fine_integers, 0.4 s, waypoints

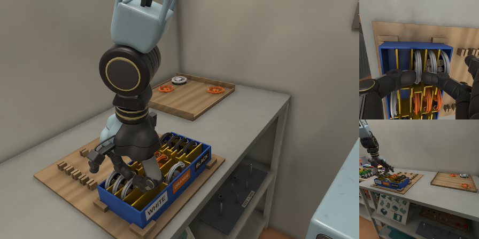R 526 244 946, 18 3 -98, 98 11 19, 7, tips 0 -17 158, 30 94 176, 0 14 160, -30 94 177. Base. Camera 136 476 1339, 62 -62 -49, -73 -68 -5
52648,24377,94638,20018,22520,2173,738,0,-1688,15816,3034,9429,17636,0,1380,16029,-3034,9439,17667,0,0,0

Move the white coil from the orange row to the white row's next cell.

52546,24338,96278,20019,22521,2174,864,0,-1679,15815,3034,11029,16737,0,1429,16033,-3034,11139,16767,-4,2,1
